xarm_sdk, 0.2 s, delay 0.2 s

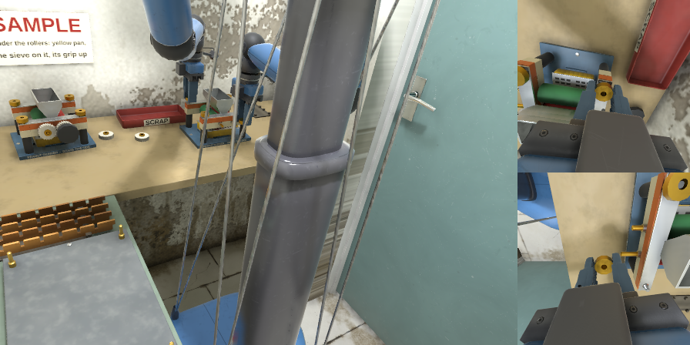R 352 -156 111, 0 1 -100, 98 19 0, 27. L 549 -60 120, 0 0 -100, 100 0 0, 26. Base. Camera -563 411 572, 70 -50 -51, -52 -85 12
right.set_servo_cartesian([351.6, -156.0, 111.4, 179.9, -0.6, 101.0])
right.set_gripper_position(241)
left.set_servo_cartesian([548.5, -60.1, 120.4, 179.9, -0.2, 90.2])
left.set_gripper_position(236)
base.move(0.0, 0.0, 0.0)

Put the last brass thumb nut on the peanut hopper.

right.set_servo_cartesian([398.4, -194.1, 140.3, 180.0, 0.2, 91.9])
right.set_gripper_position(3)
left.set_servo_cartesian([548.2, -59.9, 119.9, 179.9, -0.1, 90.4])
left.set_gripper_position(0)
